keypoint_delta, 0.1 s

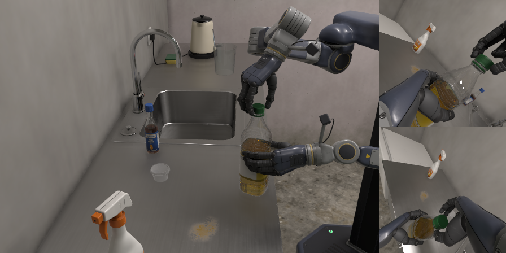R 171 455 951, 0 100 2, -87 1 -49, 44, tips 15 17 124, 23 76 125, 6 76 125, -10 40 66, -22 39 59. L 172 589 950, -71 17 68, 70 1 72, 74, tips 15 -4 124, 21 -93 125, 4 -93 125, -12 -92 122, -28 -89 109. Camera 729, -2 47 88, 100 4 0

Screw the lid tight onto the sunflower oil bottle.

R500500501484501524516501474t500500500i500500500m500500500l500500500 L500500500489501489510501511t501457493i499527498m501514499r500507500l501501501
